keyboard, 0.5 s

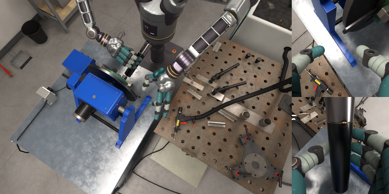R -108 1132 665, 82 44 -37, -5 -59 -81, 48, tips 0 -39 232, 37 37 235, 0 37 235, -37 37 235. L -22 1073 374, -56 79 -26, -40 2 91, 79, tips 0 55 231, 37 -164 207, 0 -53 234, -37 -164 206. Camera 2332, -3 95 32, 100 4 0

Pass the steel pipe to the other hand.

R> d5 f28 s6 i8 e10 l17 x15 L> d50 r63 w86 e1
